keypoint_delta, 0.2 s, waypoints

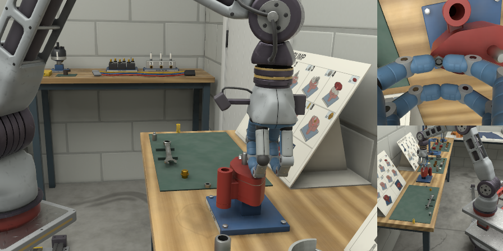R 133 246 603, 0 100 0, -1 0 100, 7, tips 19 -12 131, 18 11 131, -18 6 129, -18 -6 129. Camera 343, 0 26 96, 100 -2 0

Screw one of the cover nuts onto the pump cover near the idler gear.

R497501491491500509511500490t500506497i500489494m500493497r500506497
